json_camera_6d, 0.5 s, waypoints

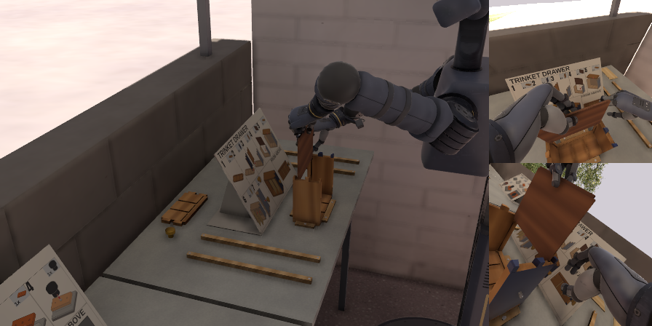R 221 -48 1857, -43 86 27, -86 -30 -42, 26, tips 15 26 124, 24 67 126, 7 67 126, -9 40 66, -21 39 59. L 193 -106 1666, 22 54 81, 93 12 -34, 1, tips 13 -36 124, 22 -52 124, 4 -52 124, -10 -43 56, -22 -37 57. Base. Camera 946, -3 -89 -45
{"right": {"position": [0.221, -0.048, 1.857], "rotation": [0.282, 0.410, -0.868, -0.856, -0.301, -0.420], "gripper": 0.026, "thumb": [0.015, 0.026, 0.124], "index": [0.024, 0.067, 0.126], "middle": [0.007, 0.067, 0.126], "ring": [-0.009, 0.040, 0.066], "little": [-0.021, 0.039, 0.059]}, "left": {"position": [0.193, -0.106, 1.666], "rotation": [0.280, -0.833, 0.477, 0.934, 0.122, -0.336], "gripper": 0.001, "thumb": [0.013, -0.036, 0.124], "index": [0.022, -0.052, 0.124], "middle": [0.004, -0.052, 0.124], "ring": [-0.010, -0.043, 0.056], "little": [-0.022, -0.037, 0.057]}, "base": [0.000, 0.000, 0.000]}

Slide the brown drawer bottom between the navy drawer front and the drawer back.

{"right": {"position": [0.221, -0.049, 1.857], "rotation": [0.282, 0.409, -0.868, -0.856, -0.301, -0.420], "gripper": 0.026, "thumb": [0.015, 0.026, 0.124], "index": [0.024, 0.067, 0.126], "middle": [0.007, 0.067, 0.125], "ring": [-0.010, 0.040, 0.066], "little": [-0.021, 0.039, 0.059]}, "left": {"position": [0.194, -0.099, 1.673], "rotation": [0.286, -0.819, 0.498, 0.934, 0.122, -0.336], "gripper": 0.000, "thumb": [0.015, -0.054, 0.117], "index": [0.021, -0.043, 0.120], "middle": [0.005, -0.044, 0.120], "ring": [-0.010, -0.044, 0.056], "little": [-0.022, -0.037, 0.057]}, "base": [0.000, 0.000, 0.000]}
